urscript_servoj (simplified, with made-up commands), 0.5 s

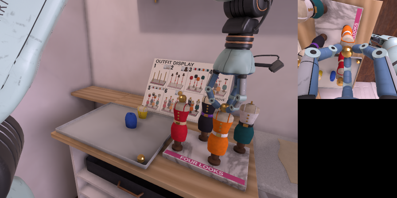R joints 54 20 90 5 67 168, 302 -402 213, -1 1 -100, -72 69 1, 25, tips 0 -21 145, 17 11 145, -17 10 145. Torso joints 303. Base. Camera -143 -244 385, 93 11 -36, 13 -99 3
servoj([0.9391, 0.3420, 1.5742, 0.0841, 1.1763, 2.9388])
rq_move(211)
set_thumb([0.000, -0.021, 0.145])
set_index([0.017, 0.011, 0.145])
set_middle([-0.017, 0.010, 0.145])
set_torso([0.303])
set_base([0.000, 0.000, 0.0000])

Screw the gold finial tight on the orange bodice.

servoj([0.9434, 0.3467, 1.5670, 0.0894, 1.1811, 2.2432])
rq_move(201)
set_thumb([0.000, -0.024, 0.146])
set_index([0.021, 0.012, 0.146])
set_middle([-0.021, 0.012, 0.146])
set_base([0.000, 0.000, -0.0001])
